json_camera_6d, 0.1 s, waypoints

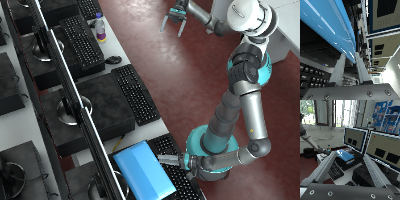R 102 -339 1602, -30 82 -48, -95 -28 12, 80. L 53 283 1555, -96 -5 28, -17 -69 -70, 26. Camera 2374, 3 -56 -83
{"right": {"position": [0.102, -0.339, 1.602], "rotation": [0.042, -0.496, -0.867, -0.953, -0.282, 0.115], "gripper": 0.080}, "left": {"position": [0.053, 0.283, 1.555], "rotation": [-0.229, 0.718, -0.657, -0.170, -0.695, -0.699], "gripper": 0.026}}

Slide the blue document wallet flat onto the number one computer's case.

{"right": {"position": [0.102, -0.338, 1.602], "rotation": [0.041, -0.496, -0.868, -0.953, -0.281, 0.116], "gripper": 0.080}, "left": {"position": [0.057, 0.296, 1.550], "rotation": [-0.200, 0.722, -0.662, -0.166, -0.691, -0.703], "gripper": 0.026}}
